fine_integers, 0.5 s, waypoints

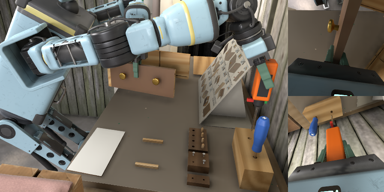R 723 -478 290, 48 -16 -86, 32 95 0, 42. L 399 -30 132, 0 -1 -100, 46 89 0, 15. Base. Camera 358 -1047 551, 6 88 -46, 100 -7 0
72300,-47796,28987,4212,25847,-1150,4182,39868,-2959,13231,7396,30481,-71,1492,0,0,0

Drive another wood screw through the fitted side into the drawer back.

72229,-47798,29153,4212,25833,-1146,3187,45519,-3816,13580,-2036,31325,364,36,6,24,1
